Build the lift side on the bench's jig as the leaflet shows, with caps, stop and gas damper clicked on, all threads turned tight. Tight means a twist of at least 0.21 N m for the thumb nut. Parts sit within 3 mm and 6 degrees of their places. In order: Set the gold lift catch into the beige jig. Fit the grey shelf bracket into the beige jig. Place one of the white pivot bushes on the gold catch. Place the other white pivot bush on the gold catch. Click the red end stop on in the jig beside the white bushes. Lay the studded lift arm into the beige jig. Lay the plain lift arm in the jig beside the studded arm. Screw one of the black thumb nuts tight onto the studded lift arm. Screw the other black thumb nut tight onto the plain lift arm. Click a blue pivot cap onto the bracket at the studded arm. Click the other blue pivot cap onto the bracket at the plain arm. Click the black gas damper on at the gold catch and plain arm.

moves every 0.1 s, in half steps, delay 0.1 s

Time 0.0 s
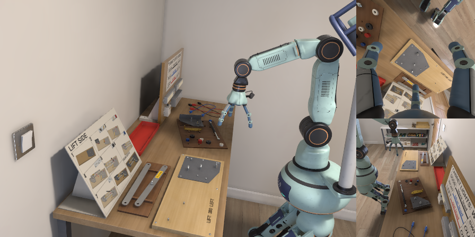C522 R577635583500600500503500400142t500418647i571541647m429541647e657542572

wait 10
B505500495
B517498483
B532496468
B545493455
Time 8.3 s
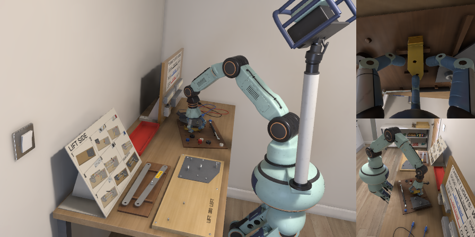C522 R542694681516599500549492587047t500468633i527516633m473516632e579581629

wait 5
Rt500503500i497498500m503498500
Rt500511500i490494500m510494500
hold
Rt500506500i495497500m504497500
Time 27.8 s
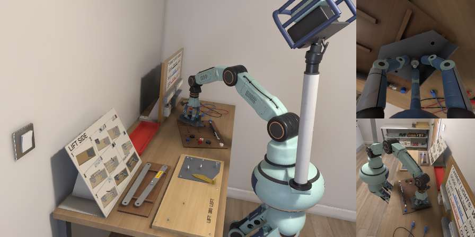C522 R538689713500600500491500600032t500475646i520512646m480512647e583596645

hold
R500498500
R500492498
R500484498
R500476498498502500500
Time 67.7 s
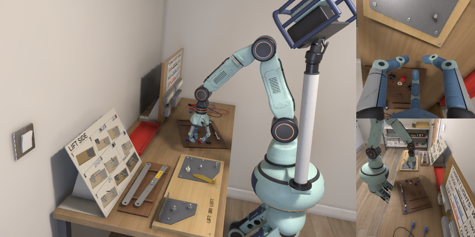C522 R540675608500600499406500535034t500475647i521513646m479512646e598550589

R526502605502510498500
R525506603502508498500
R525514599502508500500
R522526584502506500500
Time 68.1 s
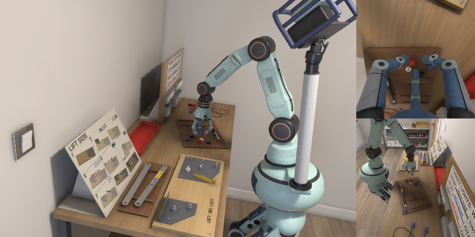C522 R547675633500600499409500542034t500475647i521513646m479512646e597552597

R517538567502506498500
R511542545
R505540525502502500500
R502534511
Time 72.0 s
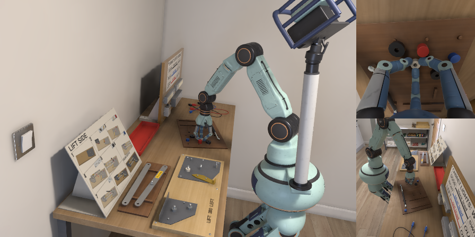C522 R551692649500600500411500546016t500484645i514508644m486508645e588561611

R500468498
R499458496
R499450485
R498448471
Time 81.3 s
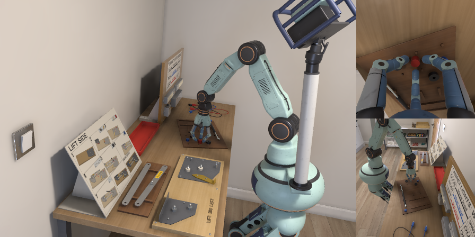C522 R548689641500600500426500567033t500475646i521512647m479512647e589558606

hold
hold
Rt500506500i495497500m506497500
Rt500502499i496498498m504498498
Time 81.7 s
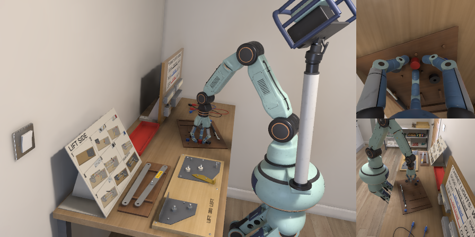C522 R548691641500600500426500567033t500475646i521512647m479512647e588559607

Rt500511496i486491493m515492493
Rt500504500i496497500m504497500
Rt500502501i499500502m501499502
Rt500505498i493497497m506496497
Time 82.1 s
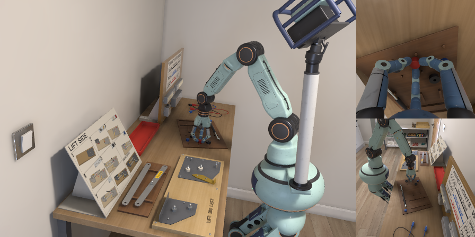C522 R548691641500600500426500567018t500481645i515508645m486509645e588559607

Rt500515491i480489486m519488486
Rt500522486i472484477m528484477
Ri474485480m526485480
Ri475485481
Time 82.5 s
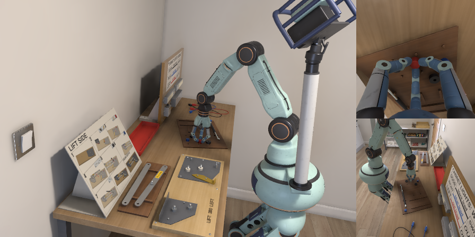C522 R548691641500600500426500567015t500482645i513508644m487507644e588559607

hold
Rm524485481
hold
R500498500
R500492500
R500484500
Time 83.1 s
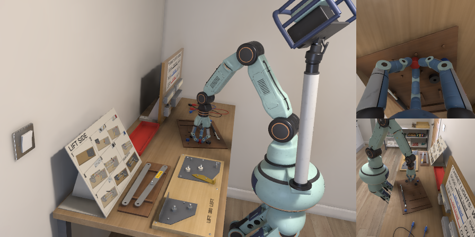C522 R548691641500600500426500567015t500483645i513508644m488508644e588559607

R501470496
R500458492
R494450478
R489450463
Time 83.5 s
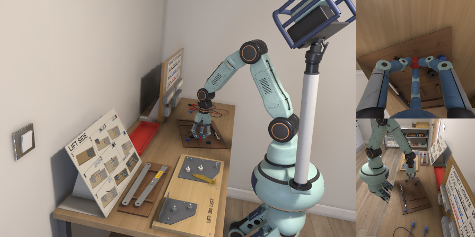C522 R548686640499600500426500567015t500483645i513508644m488508644e592556604

R485460442
R480472425
R477484410
R474492403
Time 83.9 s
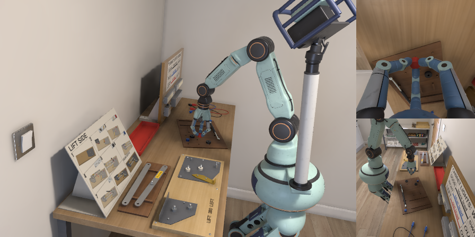C522 R545676628500600500426500567015t500483645i513508644m488508644e597551596

R475498399
R473500399
R475502401
R474506403
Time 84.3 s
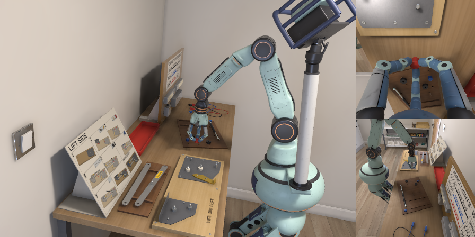C522 R539675607500600501426499567015t500483645i513508644m488508644e597550588

R477514412i476484482
R480524425
R487530444
R491530466
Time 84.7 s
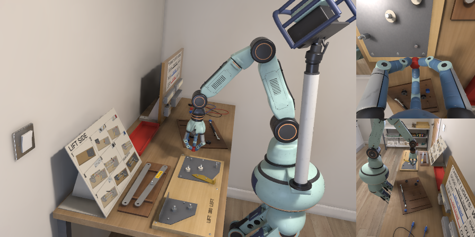C522 R535677589500600501426500567015t500483645i513507644m488508644e593551583

R497524485
R499516496
hold
R500502500
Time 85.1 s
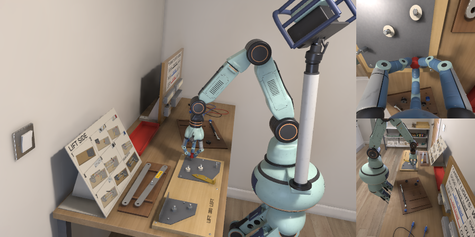C522 R533682583500600500426500567015t500483645i513507644m488508644e589553582

hold
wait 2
R500502502
R500504502
R498508502
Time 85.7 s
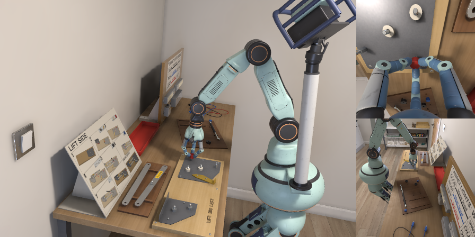C522 R533683583500600500426500567015t500483645i513507644m488508644e589553582

R498510502
R500510502
R502512500m523484482
R500514500
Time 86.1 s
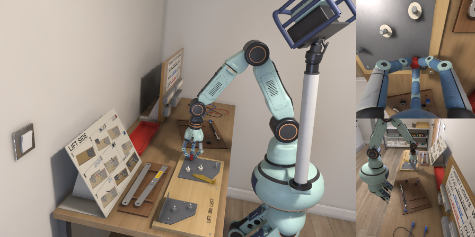C522 R533685583500600500426500567015t500483645i513507644m488508644e588554582

R500512500
R500510500
R500510500
R500512500
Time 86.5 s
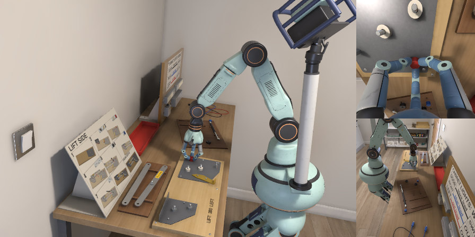C522 R533688583500600500426500567015t500483645i513507644m488507644e586555582

R500514500
R500518500
R502518500
R502520500
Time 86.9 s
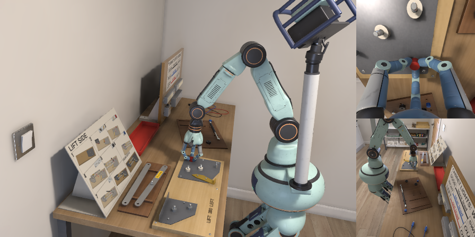C522 R533689583500600500426500567014t500483644i512507643m488507643e584556582

R502524500t500520489i476486483m524486483
R500500500
hold
hold
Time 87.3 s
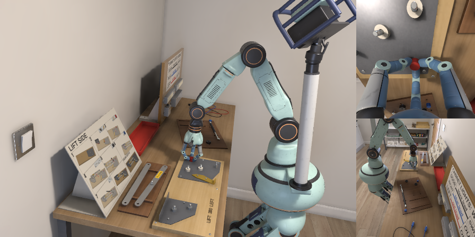C522 R533689583500600500426500567014t500483644i511508643m489507643e584556582

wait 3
Rt500514493i484490489m516490489
Rt500503499i496497498m504497498
Rt500498500i501501500m499501500
Ri501501500m499501500
hold
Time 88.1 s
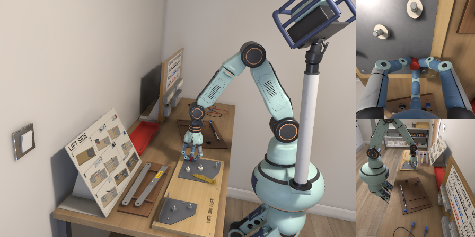C522 R533689583500600500426500567016t500481645i512509644m487508644e584556582

hold
R502498500
R502490500
R500480498
R497464495500496500500i499499499
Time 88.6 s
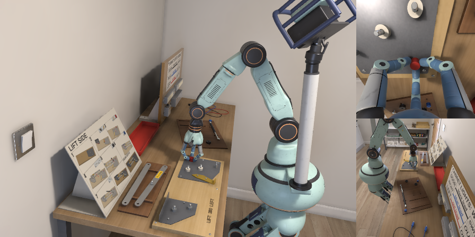C522 R533689583500600500426500567019t500480644i513510644m486509644e585556582

R492454490500488500500i498498499m501499499
R483452480500472498500t500500501i503501501m497501501
R472458468500456498500t500490502i512506502m488506502
R462470456498442498500t500489502i513506503m488506503
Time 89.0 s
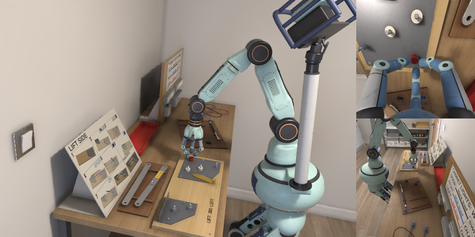C522 R532679581500600500419500559018t500481644i513509644m486509644e590553581

R456482446498432498500m490505502
R454492444498428498500i506502501m495503501
R454498446498426500500t500498500
R456500446498426500500
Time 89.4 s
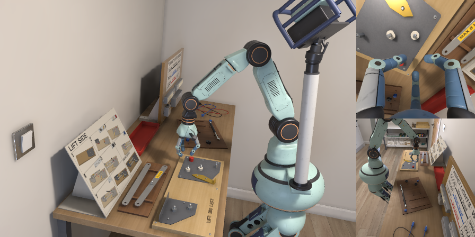C522 R524675572501600500402501522042t500470646i525515646m475514646e587555577

R456500446498428500500
R454500446498428500500m499500500
R456502446496428499500
R456502446496428499500
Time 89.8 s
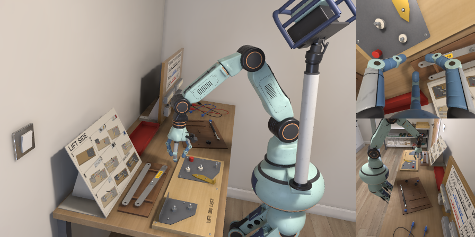C522 R513674559503600500408502461046t500469646i527515646m473516646e579560573

R454500446496428499500
R456500446496428499500
R456502446496428501500
R456504446496428501500
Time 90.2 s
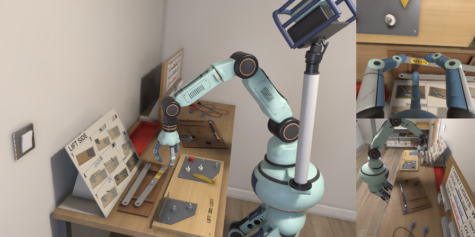C522 R503675547504600499442502419047t500469646i527515646m473516646e572567567

R456510446496430501500
R455520448496430501500
R459532451498434502500
R469540461498450500500
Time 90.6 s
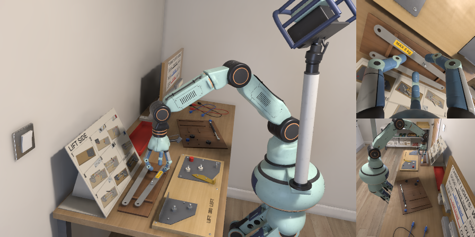C522 R494677535505600498491499400047t500469646i527515646m473516646e564576561

R479538473498466500500
R490526488498484502500
R496516497498494502500
hold
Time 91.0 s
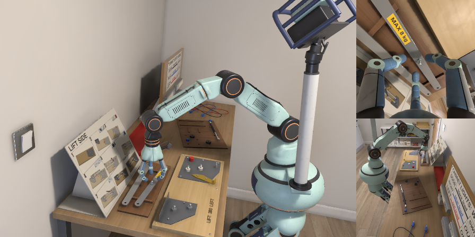C522 R489684529506600499519498402047t500469646i527515646m473516646e559584557

hold
R500500500
hold
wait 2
R500504498
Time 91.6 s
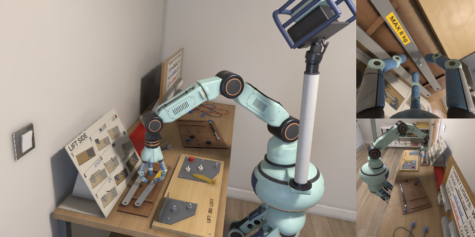C522 R489685529505600498520497402047t500469646i527515646m473516646e559585557

R501506496
R501508496
R500510498
R500510500
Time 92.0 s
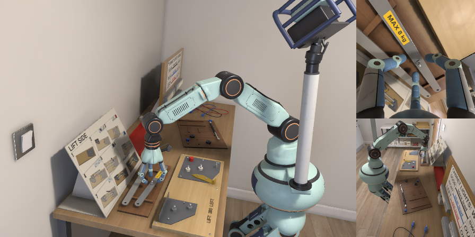C522 R489686528505600498519497402047t500469646i527515646m473516646e559585557

R500510500
R500510500
R502510500
R502510500
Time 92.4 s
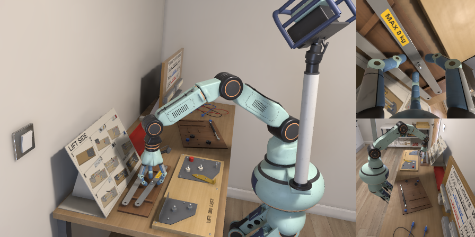C522 R489689528505600498519497402047t500469646i527515646m473516646e558586556

R500510500
R498512500
R500510502
R500510500
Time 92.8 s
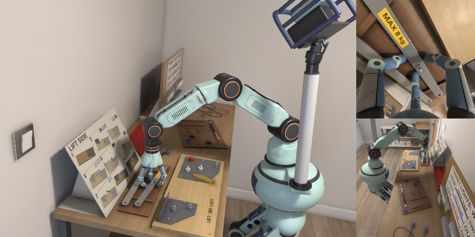C522 R489691528505600498519497402047t500469646i527515646m473516646e557587556

R500510500
R500510500
R500500500
Rt500499501
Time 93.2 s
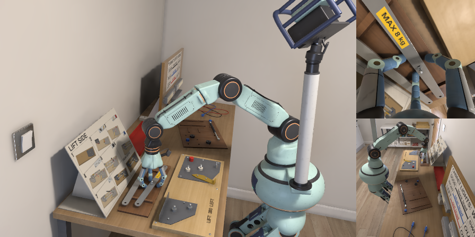C522 R489692528505600498519497402046t500469646i527515646m473516646e557588556

R500500500
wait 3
R500500500
R500498500t500506500i495498500m505498500
Rt500512500i490495500m510494500
Rt500513500i490494500m510494500
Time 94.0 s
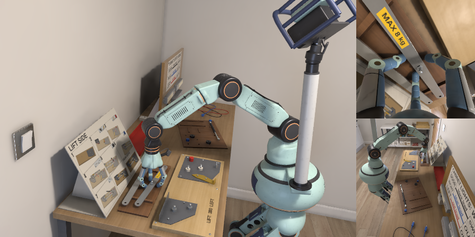C522 R489692528505600498520497402045t500469647i526515646m473515646e557588556

Rt500502499i498499499m502499499
Rt500502497i494496496m503499497
Rt500505496i490494494m506498496
hold
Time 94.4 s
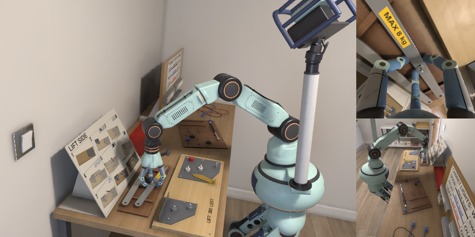C522 R489691528505600498520497402033t500476647i523514647m479511646e557588556

Rt500507498i490493496m507499498
Ri490493496
Ri489493496
Ri488492495
Ri490492496m506501499
R500494500t500504498i490493496m505502499
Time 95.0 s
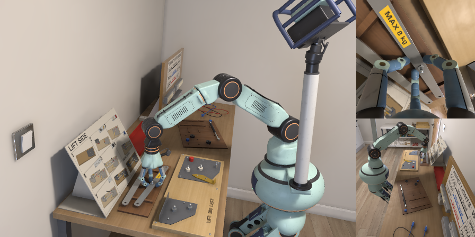C522 R489692528505600498520497402029t500479645i522513646m481509644e557588556

R500488500i491493496
R500478500502502500500t500503499m505503499
R502470500502506500500
R506462499500514500500m505502499
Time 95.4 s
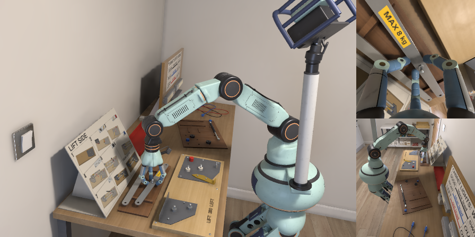C522 R489688528505600499518498402030t500479645i523513647m482510645e558587556

R511460498500524500500t500504498i490495496m505497498
R515462497502536500500
R519466496504546501500
R524470494504558501500
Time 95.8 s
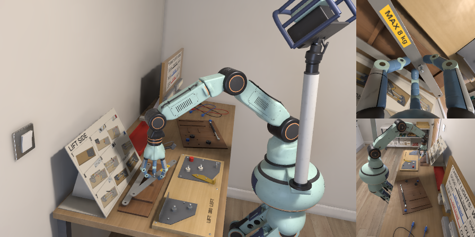C522 R492681528504600499497499400029t500479645i523513647m482508645e561581557

R525476495502566500500t500503499i491494496m505501498
R527482495502570500500
R527484495502572500500i491493496
R527488495502570502500m504502499
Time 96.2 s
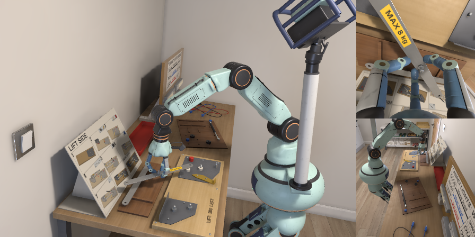C522 R497676527503600499450501414028t500479645i523513647m482508644e566575557

R527492495502570502500
R527494495502572500500
R527496495502572500500
R527498495502572502500
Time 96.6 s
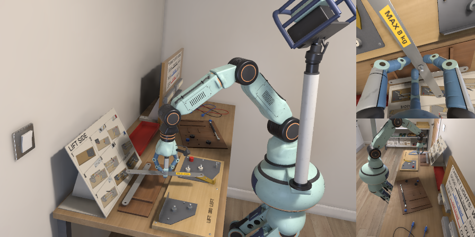C522 R503675526501600500412501452028t500479645i523513647m482508644e571570558

R527498495500570502500
R527498495500570502500
R528498493500572502500
R528500493500572502500
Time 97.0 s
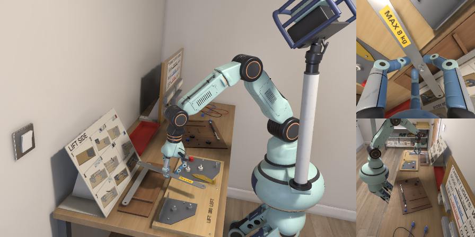C522 R508675525499600500400499496028t500479645i523513647m482508644e574566558

R529502496500570502500
R529502496500572502500
R527504495499572504500
R527508495497570504500
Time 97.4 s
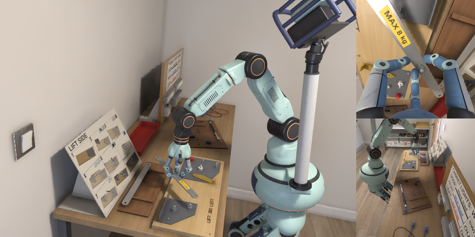C522 R514675524498600501412498548028t500479645i523513647m482508644e578563558

R527510495497568504500
R525514495498562502500
R521516496498554502500
R515514497500542502500m504503499
